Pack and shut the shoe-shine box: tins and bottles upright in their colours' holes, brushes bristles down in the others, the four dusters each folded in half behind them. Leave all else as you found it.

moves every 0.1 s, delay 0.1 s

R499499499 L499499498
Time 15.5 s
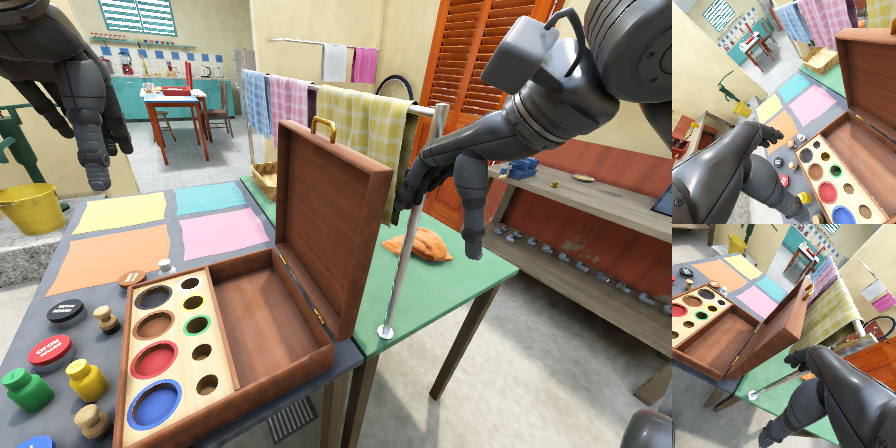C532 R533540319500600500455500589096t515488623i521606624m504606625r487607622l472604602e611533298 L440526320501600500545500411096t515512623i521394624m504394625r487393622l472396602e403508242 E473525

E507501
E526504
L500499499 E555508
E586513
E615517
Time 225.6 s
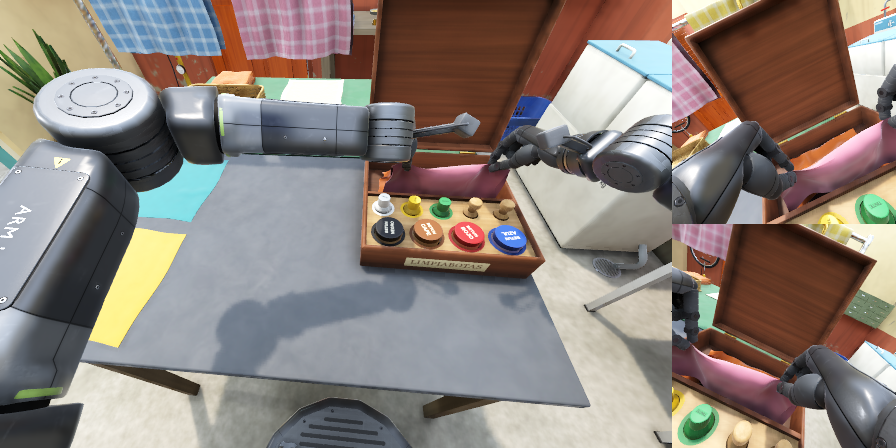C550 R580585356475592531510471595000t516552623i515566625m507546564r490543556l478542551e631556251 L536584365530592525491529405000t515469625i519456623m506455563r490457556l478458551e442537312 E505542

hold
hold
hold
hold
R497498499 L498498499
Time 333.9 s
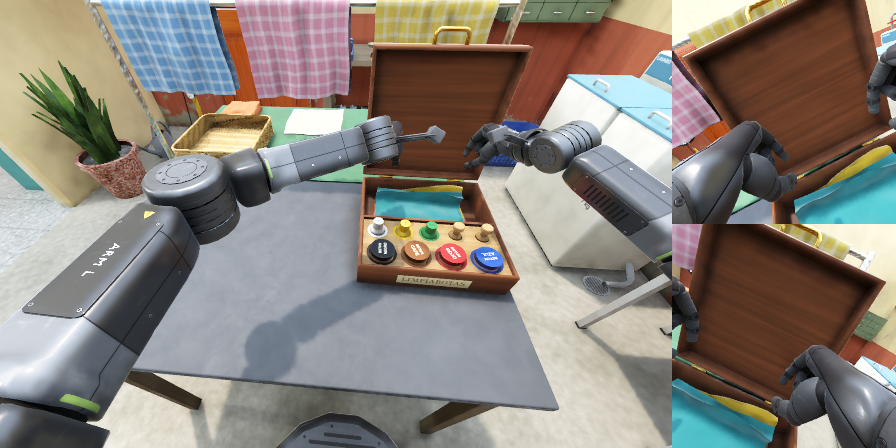C547 R582591392476589539510462592009t515529624i515564625m507543574r490540566l479539559e616570277 L538592396531589534490538408010t515471624i515436625m506457574r490460566l479461559e452559316 E505542

R498480499e493485500 L499480499e507490493
R499478499e493484500 L499478499e507489493
R499479499e493485501 L499479499e507489493
R499479499e493484501 L499479499e508489493
R499479499e493484501 L499479499e508488493
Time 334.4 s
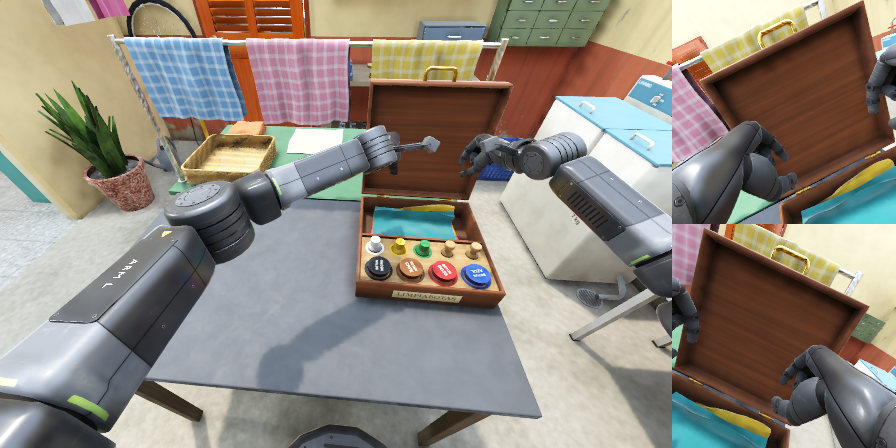C544 R582592397476589539510462592009t515529624i515565625m507543574r490540566l479539559e613574281 L538593401531589534490538408010t515471624i515436625m506457574r490460566l479461559e455565317 E505542

R498478499e493484501 L499478499e508487494
R498478499e493484502 L499479499e508488494
R499479499e493486502 L498479499e509489494
R499481500e492487502 L499481499499500500500e510490493
R499486499e492490501 L499486499e510493493
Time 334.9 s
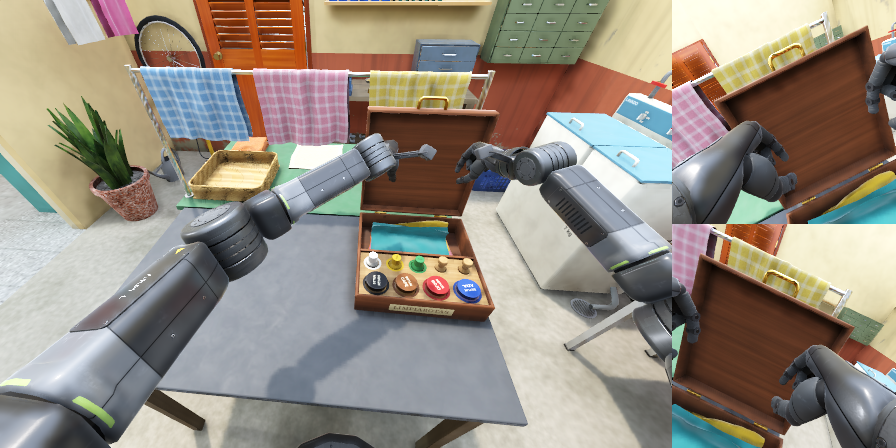C543 R583594400476589539510462592009t515529624i515565625m507543574r490540566l479539559e610578284 L539595404531589534490538408010t515471624i515436625m506457574r490460566l479461559e458572317 E505542

R499491499499500500500e493497502 L499492499e508500493
Re495502502 Le506505496
L498499499
hold
hold
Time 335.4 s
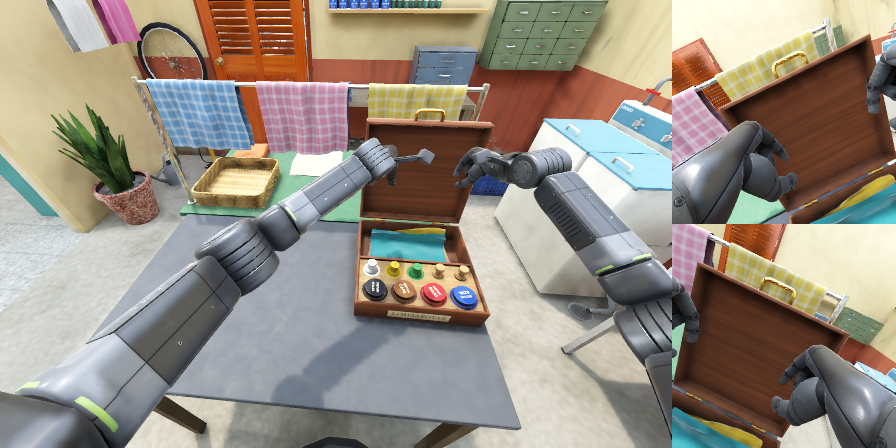C543 R583597400476589538510463592009t515529624i515565625m507543574r490540566l478539559e608582285 L539598405531589532490537408010t515471624i515436625m506457574r490460566l479461559e462577315 E505542

hold
R498497499501500500500t500498500i500502500 L495498496
R498495499 L492498493e488501501
R497493499502501499500 L487499489e480501503
R496491499 L483498486500501500500e475503503
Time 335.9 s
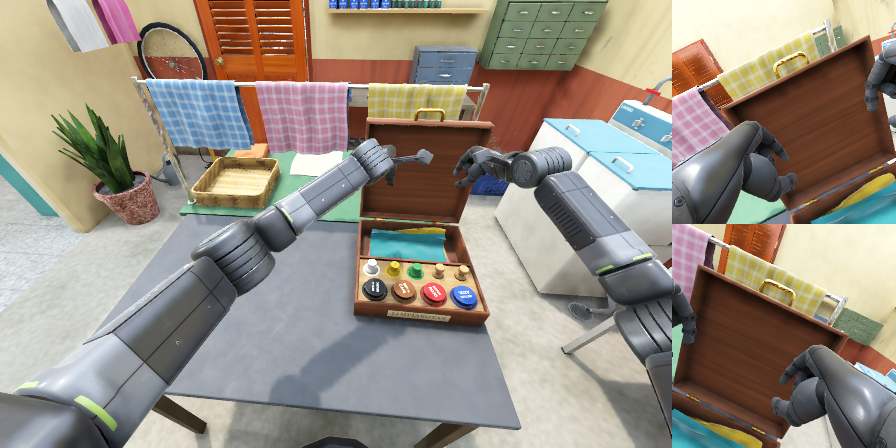C543 R582596400476589539510462592011t515528624i515566625m506543574r490540566l479539559e608582285 L537597404531589533490537408010t515471624i515436625m506457574r490460566l479461559e459578315 E505542

R495490499502500499500 L478500482499502500500
R494487500503500499500 L475499479
R494485500504500499500 L471499475499501499500
R494483500504500499500 L468500473498502500500
R493481500504501498500 L467500472498502500500
